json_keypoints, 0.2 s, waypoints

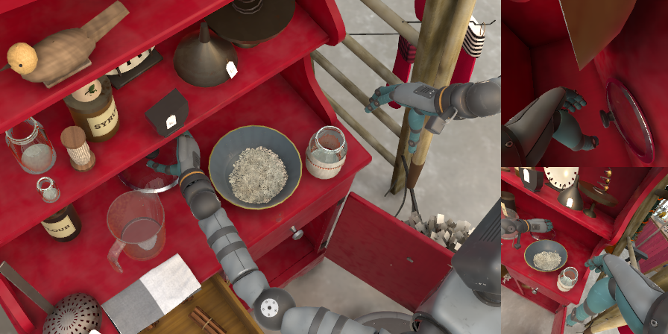R 385 -125 304, 4 23 -97, 100 -9 2, 96, tips 15 -12 123, 21 106 124, 4 107 126, -12 107 122, -28 105 102. L 762 174 92, 87 28 -40, -34 93 -9, 66, tips 15 -6 125, 21 -87 125, 4 -88 125, -13 -88 121, -27 -86 110. Camera 156 559 1446, 29 -33 -90, -71 -70 3
{"right": {"points": [379.7, -152.1, 420.8, 327.3, -119.5, 302.6, 442.7, -130.5, 305.3], "thumb": [14.9, -12.1, 123.0], "index": [21.3, 105.7, 123.9], "middle": [4.2, 106.6, 125.5], "ring": [-12.5, 106.6, 121.7], "little": [-27.7, 104.8, 101.9]}, "left": {"points": [657.3, 139.9, 140.3, 747.1, 213.8, 88.0, 776.7, 133.2, 96.0], "thumb": [15.0, -6.1, 124.8], "index": [20.6, -87.1, 125.4], "middle": [4.0, -87.6, 125.2], "ring": [-12.6, -88.2, 121.3], "little": [-26.6, -86.3, 110.0]}}

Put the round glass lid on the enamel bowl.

{"right": {"points": [379.9, -152.3, 420.6, 327.3, -119.6, 302.6, 442.8, -130.6, 305.1], "thumb": [15.2, -12.6, 122.6], "index": [21.3, 106.4, 124.0], "middle": [4.3, 106.4, 125.6], "ring": [-13.0, 106.7, 121.8], "little": [-27.6, 105.0, 102.0]}, "left": {"points": [657.2, 139.8, 140.2, 747.0, 213.6, 87.8, 776.6, 132.9, 95.9], "thumb": [15.2, -5.8, 124.8], "index": [20.6, -87.3, 125.4], "middle": [4.0, -87.3, 125.9], "ring": [-12.6, -88.0, 121.3], "little": [-27.5, -89.7, 108.5]}}
